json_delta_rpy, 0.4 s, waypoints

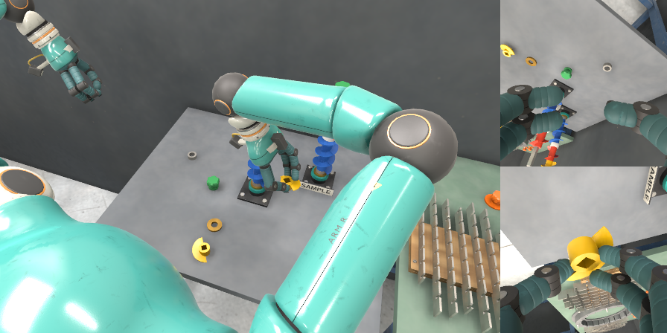R 466 -80 227, 23 -43 -87, 97 15 18, 17, tips 0 -18 145, 12 21 147, -12 12 145. L 404 419 279, 22 -45 -87, 71 69 -18, 32, tips 0 25 130, 12 -24 131, -12 -24 130. Base. Camera 16 -261 763, 59 36 -72, 55 -84 3

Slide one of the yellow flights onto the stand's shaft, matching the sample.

{"right": {"position": {"x": 48.2, "y": 40.6, "z": 133.9}, "rotation": {"roll": 0.2, "pitch": -0.7, "yaw": 6.4}, "grip": 0.02, "thumb": {"thumb_x": 0.0, "thumb_y": 6.8, "thumb_z": -2.2}, "index": {"index_x": 0.0, "index_y": -9.3, "index_z": -2.4}, "middle": {"middle_x": 0.0, "middle_y": 0.1, "middle_z": 0.0}}, "left": {"position": {"x": 0.1, "y": 0.2, "z": -0.5}, "thumb": {"thumb_x": 0.0, "thumb_y": 0.0, "thumb_z": 0.1}, "index": {"index_x": 0.0, "index_y": -0.1, "index_z": -0.1}, "middle": {"middle_x": 0.0, "middle_y": -0.1, "middle_z": -0.1}}, "base": {"forward": -0.1, "left": 0.0, "turn_left": 0.0}}
